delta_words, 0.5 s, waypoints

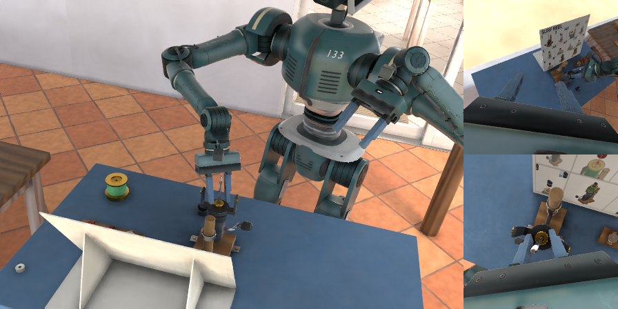R 36 800 984, 12 92 -38, -96 1 -29, 33. L 312 535 911, -58 70 -42, -59 1 81, 68. Base. Camera 970, 5 56 83, 100 -9 0

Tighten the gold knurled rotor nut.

R down 4 ccw 54 L right 0 B500500500
